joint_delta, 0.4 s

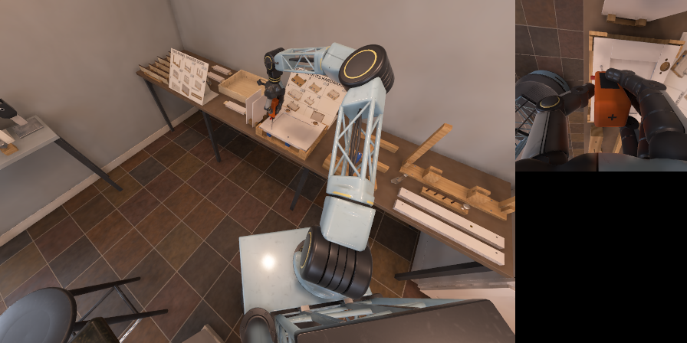R joints 27 60 53 72 130 -68 -110, 898 -15 237, 5 -3 -100, 74 -67 5, 35, tips 0 -21 173, 30 15 176, 0 37 178, -30 1 176. Torso joints 562. Base. Head -8 56. Camera 10 194 921, 56 -7 -83, -13 -99 0

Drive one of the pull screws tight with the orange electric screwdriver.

R499502498500499501502485t500524489i500494498m500466487r500498499 B500500500
